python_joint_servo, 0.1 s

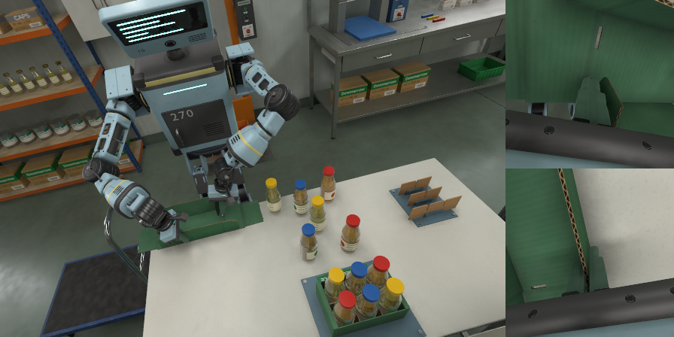R joints 71 28 -69 78 74 -79 -46, 516 -130 28, -4 26 -97, 100 0 -4, 2. L joints 105 17 -124 99 85 -41 83, 427 24 30, 7 -26 -96, -2 -97 26, 0. Torso joints 499. Base. Camera 1143 143 878, -73 4 -68, 19 97 -15
right.servo_j([1.234, 0.485, -1.211, 1.356, 1.299, -1.387, -0.802])
right.gripper.move(0.002)
left.servo_j([1.828, 0.300, -2.168, 1.722, 1.482, -0.720, 1.440])
left.gripper.move(0.000)
torso.move(0.499)
base.move(0.000, 0.000, 0.000)

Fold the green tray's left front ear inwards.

right.servo_j([1.228, 0.483, -1.213, 1.349, 1.295, -1.378, -0.805])
right.gripper.move(0.000)
left.servo_j([1.815, 0.376, -2.159, 1.717, 1.449, -0.741, 1.379])
